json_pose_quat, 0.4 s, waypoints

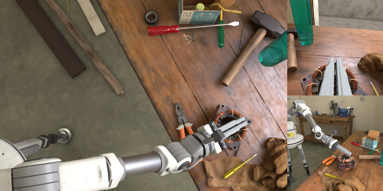R 439 -726 869, 63 -69 -36, -74 -67 0, 3. Camera 311 -466 1693, 14 5 -99, 30 -96 0
{"arm": {"position": [0.439, -0.726, 0.869], "rotation": [0.229, 0.756, -0.333, 0.515], "gripper": 0.003}}

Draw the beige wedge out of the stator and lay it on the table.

{"arm": {"position": [0.439, -0.725, 0.897], "rotation": [0.228, 0.757, -0.334, 0.513], "gripper": 0.000}}
